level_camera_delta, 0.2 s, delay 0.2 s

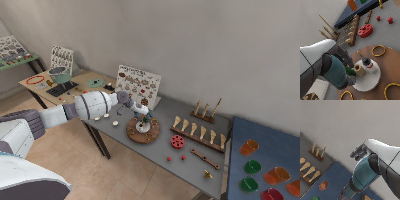R 555 224 297, 0 100 0, 31 0 95, 119, tips 21 -14 152, 30 130 154, 6 130 155. L -44 711 571, 12 99 6, -99 12 4, 24, tips 21 -36 153, 34 -80 155, 9 -81 155. Base. Head 18 42. Camera 1556, 0 67 74, 100 0 0

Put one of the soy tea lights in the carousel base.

R500500500t500500500 L499476500500500500504t500502500i500498500m500498500 B500500500
